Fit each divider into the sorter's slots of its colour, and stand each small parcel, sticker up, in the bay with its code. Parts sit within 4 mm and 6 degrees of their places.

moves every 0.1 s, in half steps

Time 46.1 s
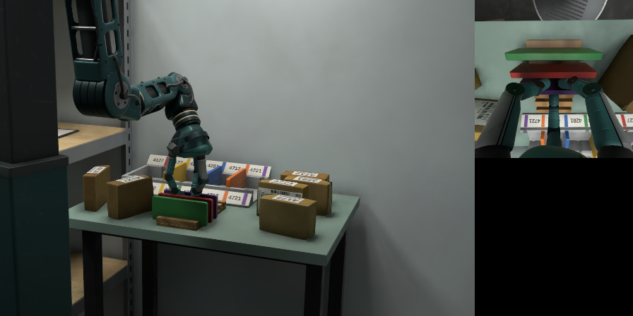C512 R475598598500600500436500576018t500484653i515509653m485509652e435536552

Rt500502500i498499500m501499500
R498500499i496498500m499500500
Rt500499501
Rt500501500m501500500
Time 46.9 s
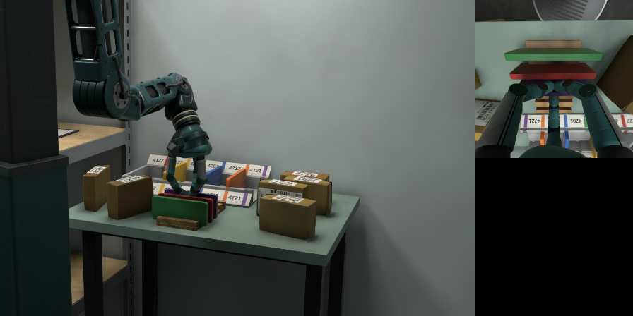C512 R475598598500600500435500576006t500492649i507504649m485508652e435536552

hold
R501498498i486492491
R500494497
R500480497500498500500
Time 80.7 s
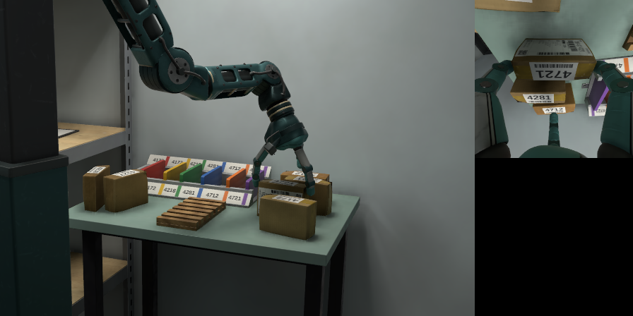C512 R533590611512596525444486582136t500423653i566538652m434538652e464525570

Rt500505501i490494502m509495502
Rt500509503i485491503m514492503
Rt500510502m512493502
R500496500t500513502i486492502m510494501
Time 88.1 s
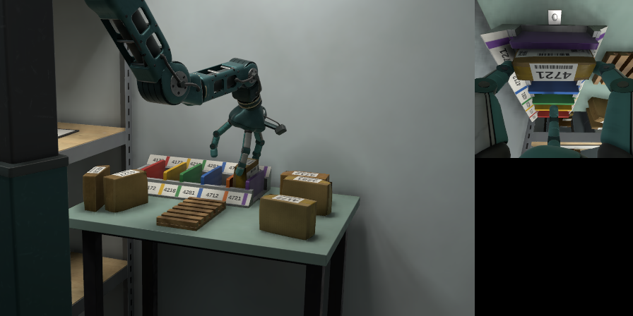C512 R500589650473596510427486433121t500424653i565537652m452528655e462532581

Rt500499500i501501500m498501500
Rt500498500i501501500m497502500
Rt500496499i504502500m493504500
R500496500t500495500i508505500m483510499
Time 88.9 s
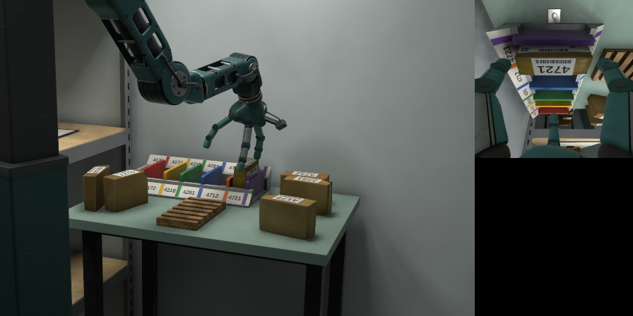C512 R501584650473596510426486434148t500417652i572542652m431540653e462532581

R518470489500520500500i498499500
R526478484500530503500
R534486480500534503500
R538492478500538503500
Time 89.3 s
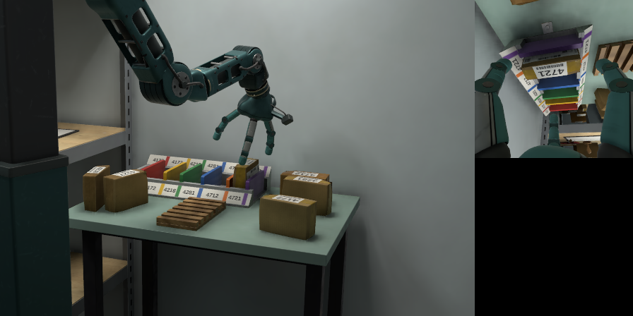C512 R507580647474595516414485451147t500418653i571541652m429541653e463533580

R536498477500538503500
R536500477502538501500
R536500477502538501500
R538500478502538501500
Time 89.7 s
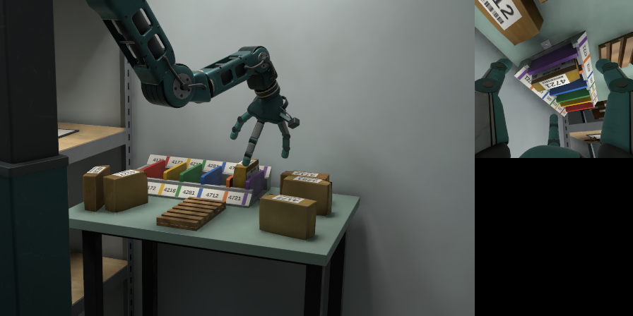C512 R514580642478595524404484476147t500418653i571541652m429541653e464533578

R537500480502538501500
R537500480502538501500
R535500479502538501500
R535500479502538501500
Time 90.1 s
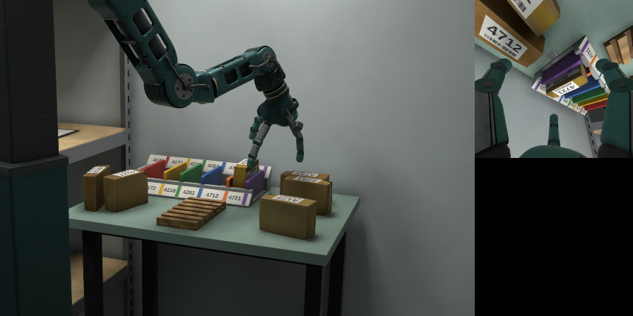C512 R522580638485594531401483503147t500418653i571541652m429541653e466533576

R535500479502538501500
R536500477502540501500
R537500480503538500500
R537500480503538500500
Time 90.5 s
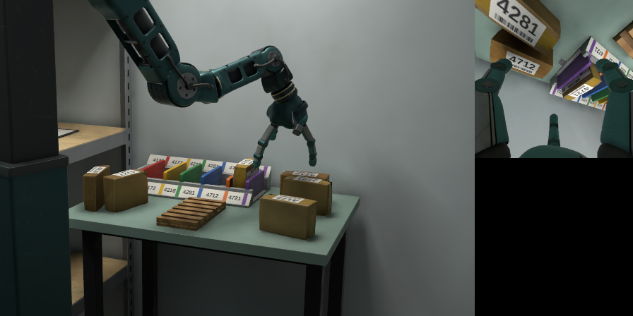C512 R529580635492593535405482526147t500418653i571541652m429541653e468533575

R535500479502538501500
R535500479502538501500
R537500480503538500500
R535500479503538500500
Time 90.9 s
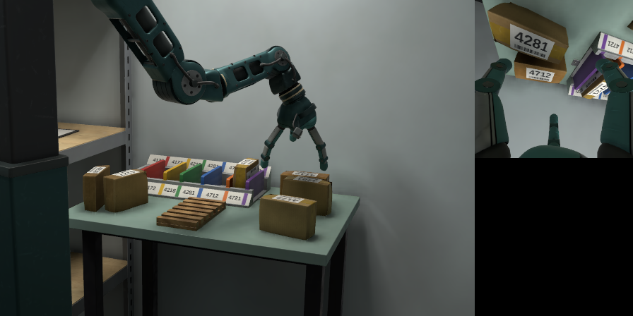C512 R538580630503592538418481554147t500418653i571541652m429541653e470531576

R535500479503538500500
R534500480503538500500
R536500482503536500500
R529500484501532498500
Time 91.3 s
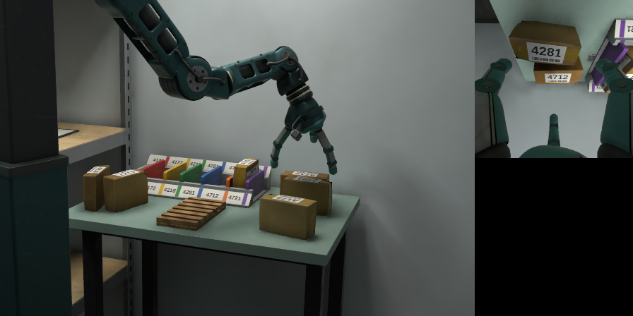C512 R545580626513592538435479573147t500418653i571541652m429541653e473529576

R522500486501524498500
R513498492500514500500
R506500495500508500500
R503500500
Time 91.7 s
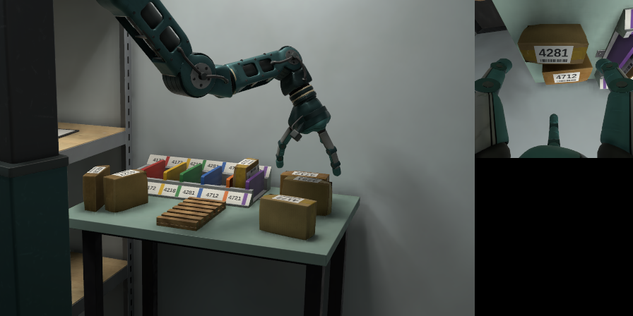C512 R548580624518591537442479579147t500418653i571541652m429541653e475528577

hold
hold
hold
R499512502
R500524503
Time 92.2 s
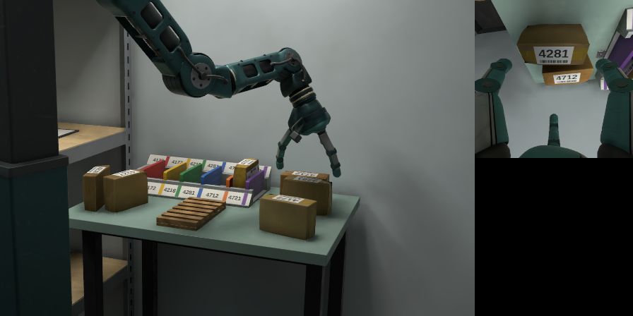C512 R548582624518591537442479579147t500418653i571541652m429541653e475528577

R500534503
R502536501
R500534500
R500526500
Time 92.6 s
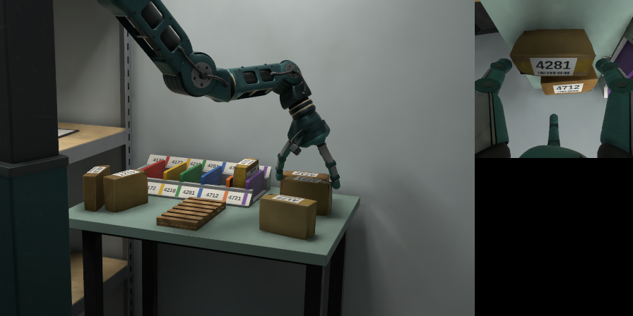C512 R548589625518591537442479579147t500418653i571541652m429541653e475527577

R500516500
R500510500
hold
hold
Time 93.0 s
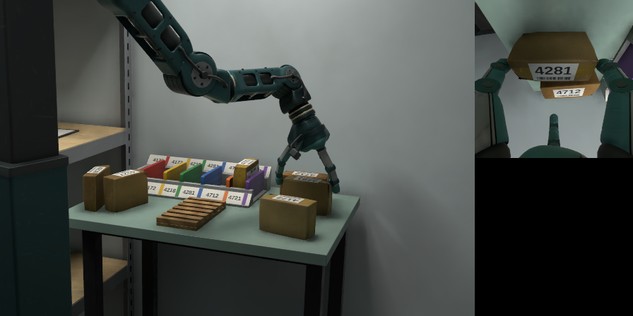C512 R548590625518591537442479579147t500418653i571541652m429541653e476527577

hold
Rt500505500i495497501m504498500
R500498497
Ri495497500
Rt500503500m502499500
Rt500501501i497498501m503498501
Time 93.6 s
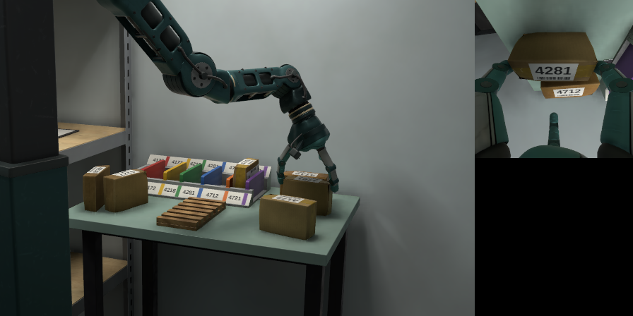C512 R548590624518591537442479579136t500423653i566538653m434538653e475527577

Rt500505501i492495502m509495502
Rt500509502i486492503m514492503
hold
R500498500t500511502i486492502m509495501
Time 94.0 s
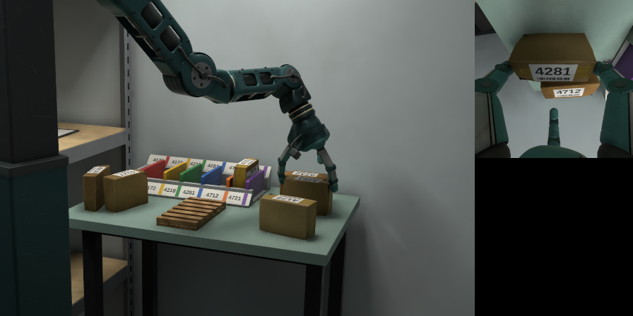C512 R548590624518591537442480579124t500425653i563536654m445531656e475527577

R500482500t500511501
R499462502500496500500t500511501m503498499
R492434504500490500500
R483412510500482500500
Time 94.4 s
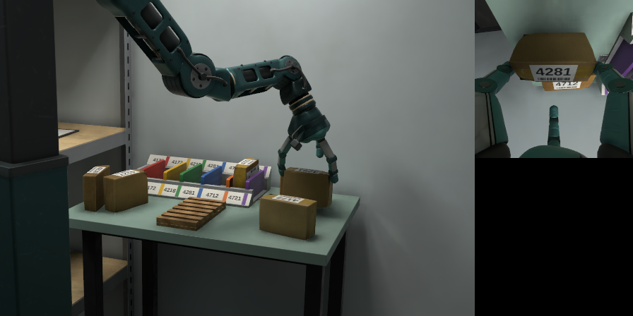C512 R548583625517591537440480577119t500426653i563537653m451528655e475528576

R467406518500474500500
R453416527500466500500
R442436532500462500500
R438456534500462500500
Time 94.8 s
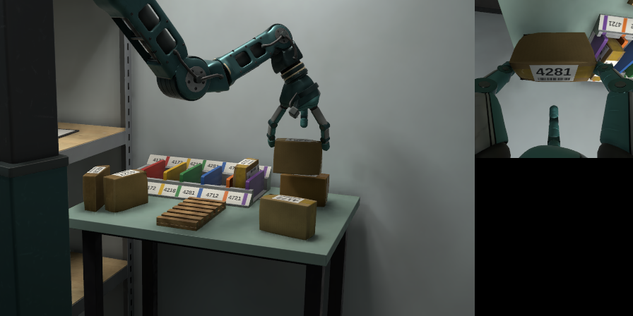C512 R540567629510591540426480565119t500426653i563537653m451528655e472530577

R438476534500462503500
R437486536502460501500
R438492534502460501500
R436496533500462500500
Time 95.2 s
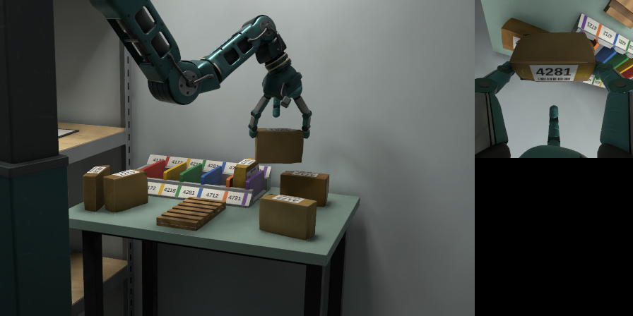C512 R525562637497591541410480539119t500426653i563537653m451528655e467532578

R436498533500462500500
R435500532502462501500
R436502530502460501500
R438500531502460501500
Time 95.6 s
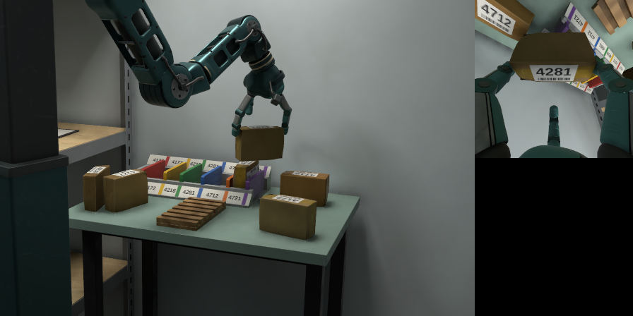C512 R512562643486591539403479513119t500426653i563537653m451528655e463534578

R438498531502462501500
R436500530502462501500
R437500528500462500500
R439500530500462500500
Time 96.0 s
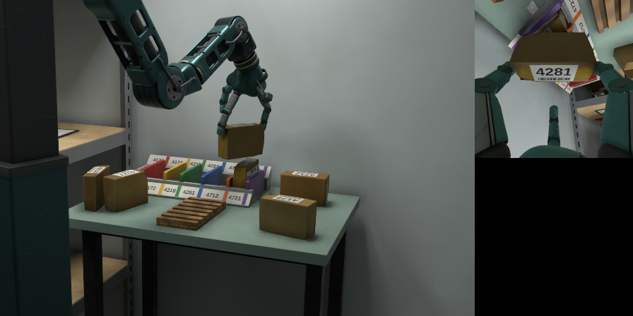C512 R498562649475591534403479485119t500426653i563537653m451528655e459534580

R440500528502462501500
R438502527500460503500
R438504527499460502500
R440508528500462500500
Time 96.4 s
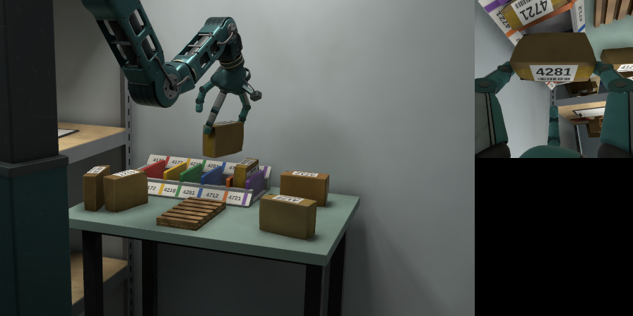C512 R485562655466591525411479459119t500426653i563537653m451528655e456534582

R441514526502462501500
R444522526502464501500
R453532520502470501500
R468538514500478500500
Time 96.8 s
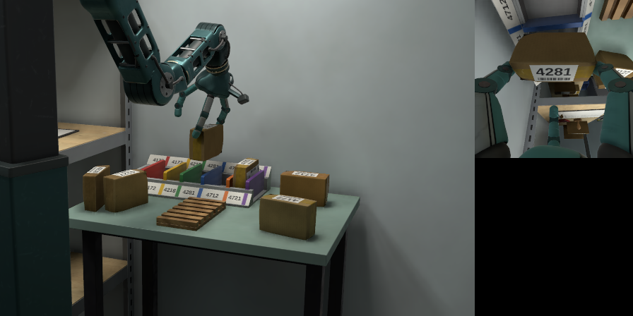C512 R475566659461591517423479440119t500426653i563537653m451528655e454534585

R484532505500486500500
R493520502
hold
R500502500
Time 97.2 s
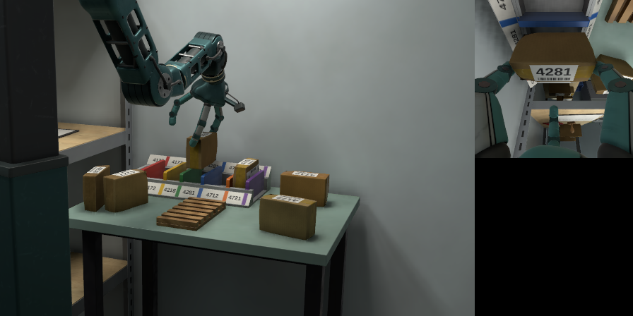C512 R471572661460590514429479433119t500426653i563537653m451528655e453534584

hold
hold
R500508500
R500514500500500497500
R501520498
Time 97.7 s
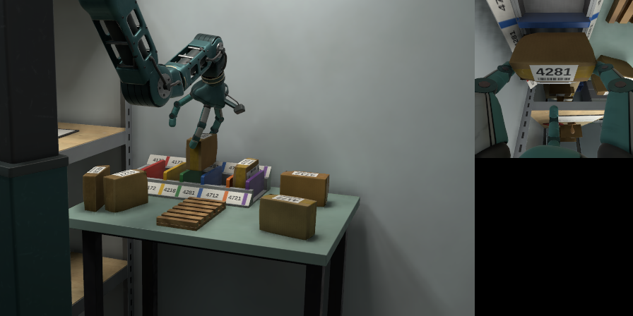C512 R471573661460591514428479433119t500426653i563537653m451528655e452534584

R500522500
R500528500
R500534500
R501542498
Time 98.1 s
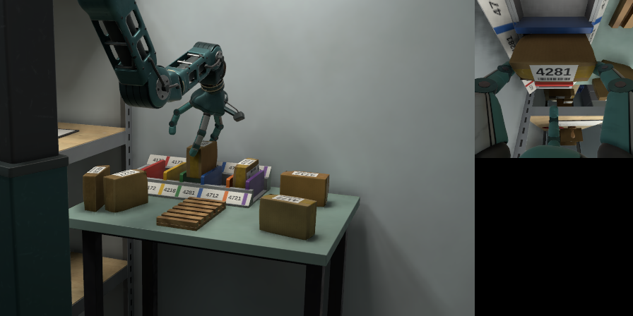C512 R471579661461591514428479433119t500426653i563537653m451528655e452535583

R500544500i486493501
R500538500i486493501
R498532499i486493502
R500524500i486493502
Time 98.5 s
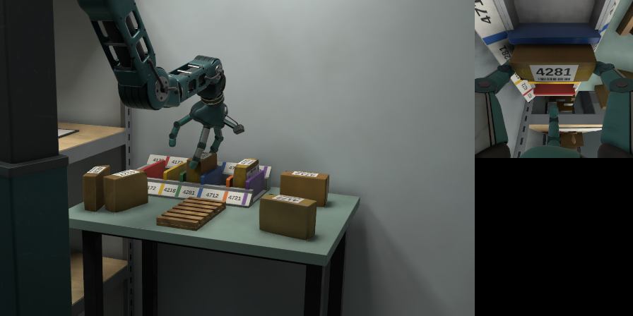C512 R471587661461591514428479433119t500426653i564537653m451528655e451536582

R500518500i486493502
Ri486493502
Ri486493502
Ri485493502
